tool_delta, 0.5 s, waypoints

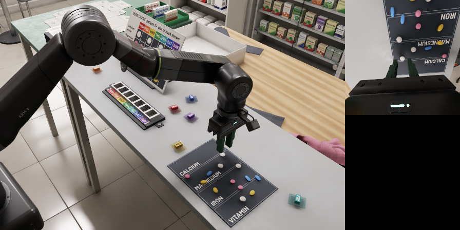R 151 679 676, -1 100 0, -78 0 -62, 26. Base. Camera 729, 0 64 77, 100 1 0

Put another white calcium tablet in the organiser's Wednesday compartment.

R496499532500500500500
